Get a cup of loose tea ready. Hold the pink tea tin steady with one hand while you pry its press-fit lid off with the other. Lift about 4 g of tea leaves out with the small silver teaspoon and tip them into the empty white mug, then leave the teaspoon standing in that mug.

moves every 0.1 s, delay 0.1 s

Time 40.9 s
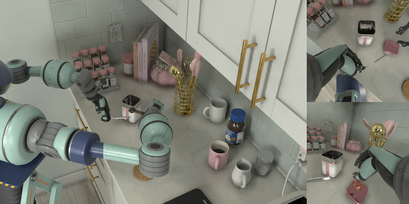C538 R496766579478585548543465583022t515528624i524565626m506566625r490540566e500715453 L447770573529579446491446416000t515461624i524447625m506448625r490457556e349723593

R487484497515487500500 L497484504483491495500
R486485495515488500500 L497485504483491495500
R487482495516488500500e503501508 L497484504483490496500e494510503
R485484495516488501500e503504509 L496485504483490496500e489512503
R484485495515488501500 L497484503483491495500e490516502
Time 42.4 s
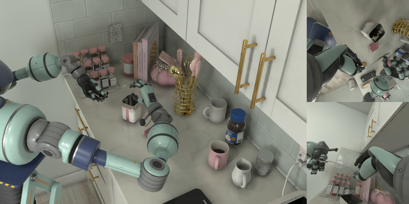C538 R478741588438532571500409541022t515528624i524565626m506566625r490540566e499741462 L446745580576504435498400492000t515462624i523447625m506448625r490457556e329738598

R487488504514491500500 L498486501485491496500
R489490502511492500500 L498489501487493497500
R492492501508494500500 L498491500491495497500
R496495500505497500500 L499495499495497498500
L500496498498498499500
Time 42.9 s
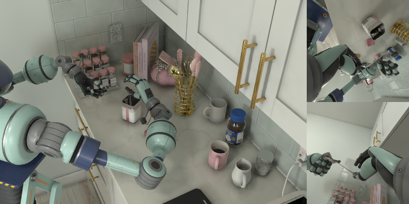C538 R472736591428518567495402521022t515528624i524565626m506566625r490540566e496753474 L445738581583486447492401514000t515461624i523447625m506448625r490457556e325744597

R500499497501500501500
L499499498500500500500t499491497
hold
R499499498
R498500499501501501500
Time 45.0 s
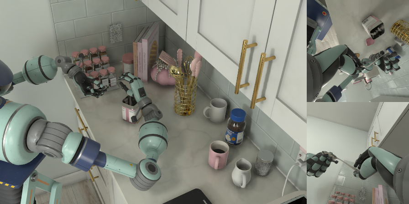C538 R466737598430509571505402517010t515534624i524559625m506561625r490541566e492761479 L445738581584485447492401515000t515461624i523447625m506448625r490457556e325744597

Rt500504500i500495500m500495500
Rt500504500i500495500m500495500
Rt500504500i500496500m500495500
Rt500501500i499498500m500499500
Rt500505498i499497499m500499499r500500499
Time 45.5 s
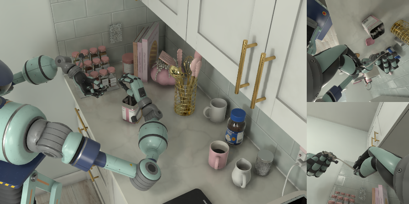C538 R466737598430509571505402517001t515538625i524553626m506554626r490541566e492761479 L445738581584485447492401515000t515461624i523447625m506448625r490457556e325744597

Rt501510496i498495497m500497497r500500497
hold
Rt501510497i499494498m500495498r500500497
Rr500500497
hold
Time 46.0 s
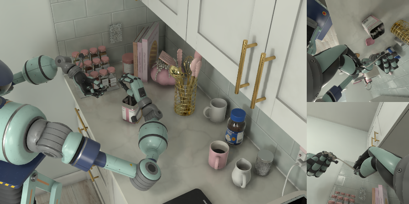C538 R466737598430509571505402518000t515539624i524552626m507554625r490541563e492761479 L445738581584485447492401515000t515461624i523447625m506448625r490457556e325744597

Rr500500497
hold
Rr500501497
hold
hold
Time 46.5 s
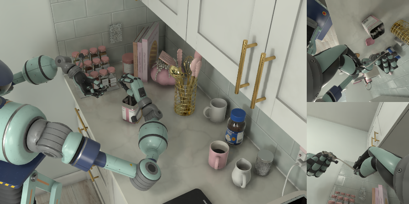C538 R466737598430509571505402518000t515539624i524552626m507554625r490541559e492761479 L445738581584485447492401515000t515461624i523447625m506448625r490457556e325744597

Rr500501498
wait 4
Rt502515495i497492497m499494497
Rt503519493i497490496m499492496
Rt503519492
Rt503520492i497489495m499490495
Rr500501499
hold
Lt499494497i500504498m500503498
Lt500498499i500501499m500501499
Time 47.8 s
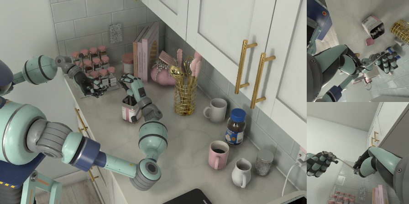C538 R466737598430509571505402518000t515540624i524552626m506553625r490544555e492761479 L445738581584485447492401515000t515461624i523447625m506448625r490457556e325744597

Lt500501500i500499500m500499500
hold
Lt500501500i500499500m500499500
Lt500501500i500499500m500499500
Lt500503500i500497500m500497500
Lt500506500i500493500m500492500r500501503
Lt500509500i500490500m500489500r500502506
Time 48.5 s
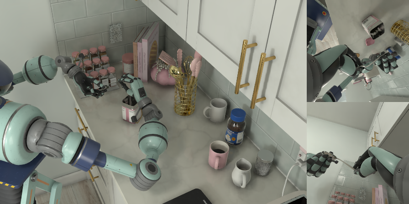C538 R466737598430509571505402517000t515540624i524551626m506553625r490544555e492761479 L445738581584485447491401515006t515465624i523443625m506445625r490457556e325744597

Lt500511500i500489500m500488500r500503507
Lt500511500i501489500m500489500r500501506
Lt500507500r500500504
Lr500500503
hold
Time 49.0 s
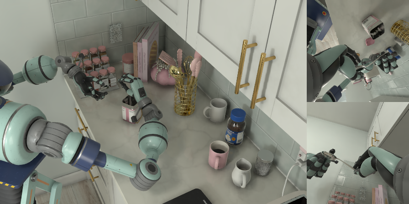C538 R466737598430509571505402517000t515540624i524551626m506553625r490544555e492761479 L445738581584485447491401515035t515478624i524428625m506429625r490460565e325744597

hold
hold
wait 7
L496500500
L492501503
L485502507
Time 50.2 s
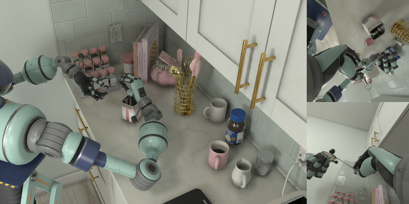C538 R466737598430509571505402517000t515540624i524551626m506553625r490544555e492761479 L445738582584485447492401514036t515479624i524428625m506428625r490460566e324744597

L480502510
L478503512e485503501
L478503512e486502501
L483502509
L489501505
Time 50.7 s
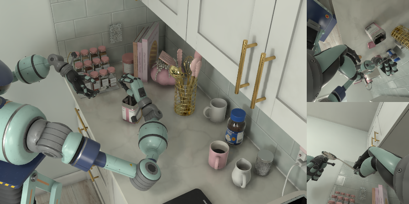C538 R466737598430509571505402517000t515540624i524551626m506553625r490544555e492762479 L435740588584485447491401515036t515479624i524428625m506428625r490460566e315746598

hold
L498499499
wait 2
Lt500501501i500498501m500499501
Lt500508501i500490502m500494501r500501505
Lt500519501i499480502m500483502r499498526
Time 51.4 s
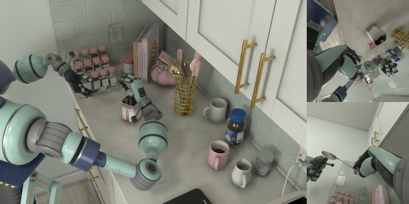C538 R466737598430509571505402517000t515540624i524551626m506553625r490544555e492762479 L433740589584485447491401515038t515480625i524426626m506427625r490460566e313746598

Lt500528499i497472499m499475501r498471551
Lt501526498m498475500r497443549
Li498487497m498481498r499442528
Lr500465507
Lm500496499r500484498
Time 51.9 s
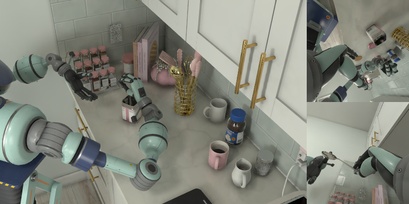C538 R466737598430509571505402517000t515540624i524551626m506553625r490544555e492762479 L433740589584485447491401515096t515511623i521396625m504396626r488406623e313746598

Ri498490496 Lr500490498
L500500499501500500500
R501499498 L500501500503500499500
L501502501506499499500
R502499497 L501504502509498498500
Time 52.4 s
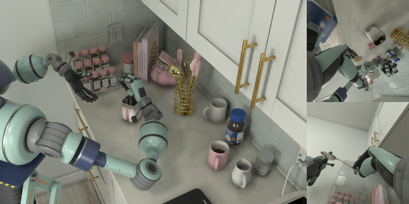C538 R466737598430509571505402517000t515540624i525551625m506554625r490544555e492761479 L433741589583486447491401512096t516512623i521395624m504394625r488393621e313746598

L502505504513498496500
R502498497 L503507505516497496500
R502498498 L504508506518497495500
L504509506519497495500
R501499498 L503509506518497495500
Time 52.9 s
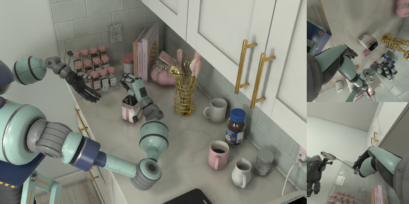C538 R467736598430509571505402517000t515540624i525551625m506554625r490544555e492761479 L435745593585494448484402485096t515512623i521395624m504394625r488393621e311746598

R502499497 L503509506518497496500
R502498497 L503509506518496496500
R503498497 L504509506518496495500
R504498497 L503509505518497495500e500503499
R505498497 L503509505518497495500
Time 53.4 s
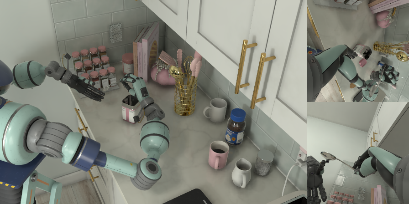C538 R469736597430509571505402517000t515540624i525551625m506554625r490544555e492761479 L437750597588503452477414454096t515512623i521395624m504394625r488393621e309747597

R505498498 L503509505518497495500
R504498497 L504510505518497495500
R504498497 L504509506519497495500
R504498497 L504509505518497495500
R504498497 L504510505518497495500
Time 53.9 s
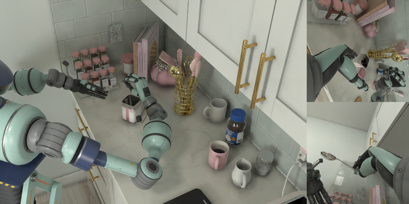C538 R471736597430509571505402517000t515540624i525551625m506554625r490544555e493760479 L439756602591510459474437427096t516512623i521395624m504394625r488393621e308751596

R504498497 L505511505518498495500e506511495
R504498497 L508513506518500496500
R503498498 L511516508518502496500
R502499498t504520492i496490496 L513520509518505497500
R501499498 L515522509517507497500
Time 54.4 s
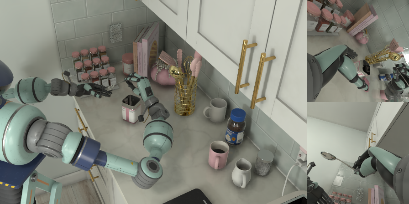C538 R473735597430509571505402517000t515540624i525551625m506554625r490544555e493759479 L444763606591516463469466411096t516512623i521395624m504394625r488393621e310758592

R501499497 L517522509516508498500
R502498497 L519524509516510499500
L518522508514510499500
R502499498 L516520508512509500500
R502499498 L512516505510507500500
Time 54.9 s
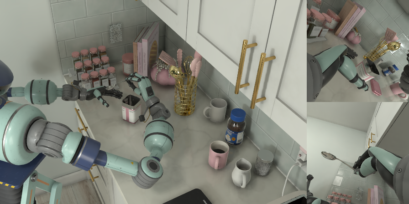C538 R474735597430509571505402517000t516540624i525551626m506554625r490544555e494758479 L453776612585525453453492412096t516512623i521395624m504394625r488393621e319753594

L507509503507505500500
R501498497 L503506499504503500500
L501502497
L500501495
hold
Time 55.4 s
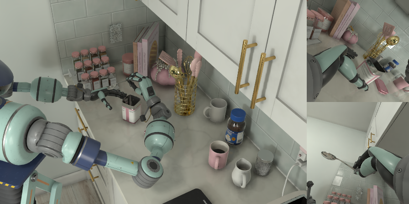C538 R475734597430509571505402517000t516540624i525551626m506554625r490544555e494758479 L456780614582529450447501415096t516512623i521395624m504394625r488393621e326746596

hold
L502501494
L507503492
L512505489
L516506486
L518507483
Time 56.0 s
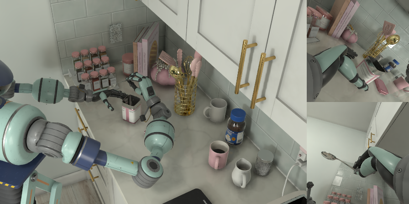C538 R475734597430509571505402517000t516540624i525551626m506554625r490544555e494758479 L459781613582529450448501415096t516512623i521395624m504394625r488393621e329747595

L518507484t499492502i500502501m500502500r500503500
L517507484t499488502i500505501m500505500r500506500
L516506484t500486501i500508501m500508500r500509500
L513505487t500488500i500509500m500510500r500510500
L508504490t500489500i500510500m500511500r500511500
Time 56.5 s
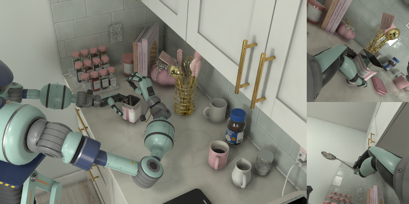C538 R475734597430509571505402517000t516540624i525551626m506554625r490544555e494758479 L470785606581529450447500415083t515499624i521402626m504400625r488401621e340752589

L503502492t500495500i500510500m500511500r500511500
Lt500495500i500499500m500511500r500506500
Lt501481499i500507501m500502500r500502500
Lt502463494i500515500m500504499r500503500
Lt503452488i499525499m500509499r500506500
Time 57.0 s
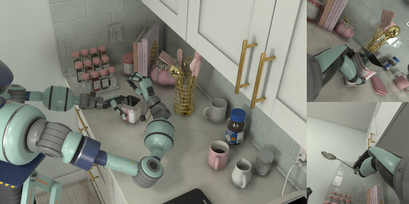C538 R475734597430509571505402517000t516540624i525551626m506554625r490544555e494758479 L472786605582529450448501415069t516493624i521409626m504409625r488409621e341753588

Lt502455488m500512499
Li499527498m500514499
Lt501457489
Lt501461491i500523499m501512499
Lt500467494i500519500m501510500r500506501
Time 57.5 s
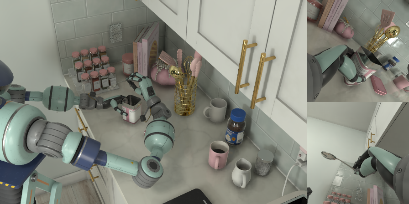C538 R475734597430509571505402517000t516540624i525551626m506554625r490544555e494758479 L472786605582529450448501415067t516491625i520408626m504408625r487409621e341753588

Lt499473496i500515500m500507500r500505501
Lt498478497i500512500m500506500r500504500
Lt498480498i500511501m500505500r500503500
Lt499479497i500512500
Lt500472496i500515500m500507500r501505500
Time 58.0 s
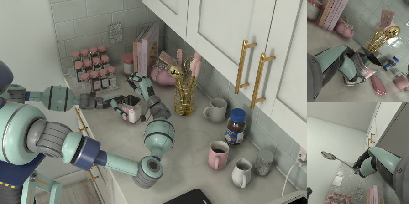C538 R475734597430509571505402517000t516540624i525551626m506554625r490544555e494758479 L472786605582529450448501415068t515492625i521408626m504408625r487408621e341753588

Lt502462492i500522499m500511499r501506500
L499499495t502457490i500525499m500513499r501507500
R501499497499501499500 L499494495t502457489
R503499495498503498500 L498488495t502458490
R507498493496505495500 L498478496501499501500t502460491i499523499
R511497491494506492500 L498469497503498502500t502463492i499521499m501511499r500506500
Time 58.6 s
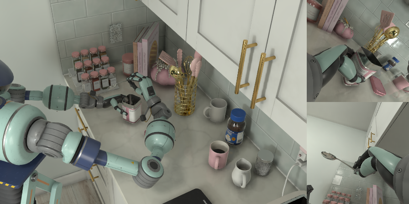C538 R476735596432512572504402519000t516540624i525551626m506554625r490544555e495756476 L472783605582529450448500415067t514491625i521409626m504408625r488408621e340751590

R514496490493507489500 L499464502508496504500t502467494i499518500m501509499
R516496489491509488500 L499464508512494506500t501471495i500516500r500505500e505477507
R517496488491510488500 L500464511514493507500t501473496i500515500m500508500e507476506
R517496487491510487500 L500463513515492507500t501474496m500507499r500504500e510473506
R517498487490509487500 L500463513516491507500t501475496i500514500e511472505
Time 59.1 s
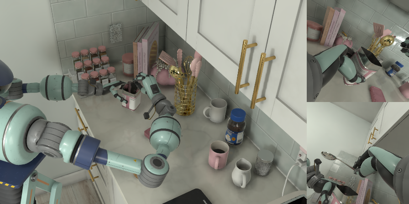C538 R485734593448535578488407534000t516540624i525551626m506554625r490544555e500739465 L472765611583545465456512411068t514491624i521409625m504408625r488408621e339744593

R516497487490509487500 L500463513516491507500
R516497486490509487500 L500465512516492507500t501472496i500516500m500508500r500505500
R516498486490509487500 L500465512516492507500t502469495i499517500m500509500
R516497487490510487500 L500466511516493508500t502468495e515469499
R515497487490510487500 L501468509516493508500i499518500e515469497
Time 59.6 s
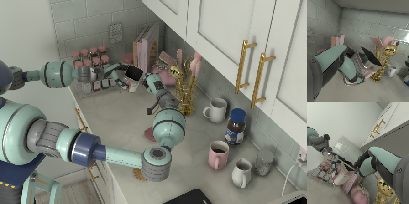C538 R493733589469557576476418552000t516540624i525551626m506554625r490544555e501724459 L472749620580560490466531411068t514492624i521409625m504408625r488409621e342733595

R515497486491510487500 L501470506516494509500i500518500e517469496
R516498486492511487500e500497499 L501472503516494509500
R515499486494512488500e500498498 L502476501516495509500
R515494486496513488500e500493498 L503474498517496509500
R512498485498512490500e500499498 L501483496515497509500
